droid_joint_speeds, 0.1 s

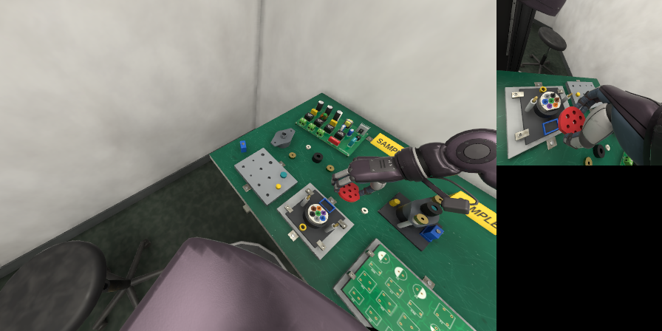R joints 96 55 -98 116 120 -60 -52, 385 -94 882, 0 0 -100, -25 97 0, 44, tips 12 10 105, 20 67 105, 5 67 105, -8 36 47, -18 35 43. Torso joints 551. Base. Camera 111 33 1259, 47 28 -84, 51 -86 0

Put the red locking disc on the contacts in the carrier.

[-0.08, -0.19, 0.09, -0.01, 0.16, -0.31, -0.44, 0.64, 0.000, 0.000, 0.000, 0.000, 0.000, 0.000, 0.000, 0.000, 0.000, 0.000, 0.000, 0.000, 0.000, 0.000, 0.000, 0.000, 0.000, 0.000, 0.00]
